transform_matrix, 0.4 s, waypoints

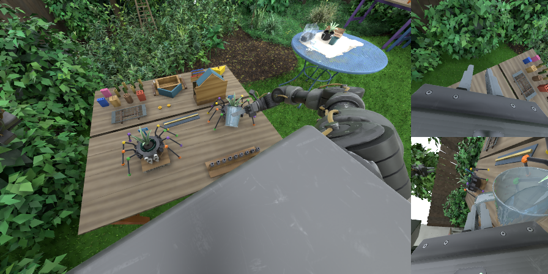R 478 -441 213, 31 90 -32, 50 -44 -75, 7. L 619 384 449, 53 49 -69, 68 -73 0, 28. Base. Camera 112 -36 797, 46 -28 -84, -51 -86 0
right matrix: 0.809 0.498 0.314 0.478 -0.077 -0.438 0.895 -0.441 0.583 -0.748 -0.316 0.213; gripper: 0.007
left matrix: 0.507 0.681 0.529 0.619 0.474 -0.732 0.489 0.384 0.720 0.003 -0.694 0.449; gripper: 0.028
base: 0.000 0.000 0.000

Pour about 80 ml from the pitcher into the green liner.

right matrix: 0.804 0.503 0.316 0.477 -0.075 -0.442 0.894 -0.442 0.589 -0.743 -0.318 0.214; gripper: 0.005
left matrix: 0.506 0.681 0.529 0.618 0.474 -0.732 0.489 0.385 0.721 0.004 -0.693 0.449
base: 0.000 0.000 0.001
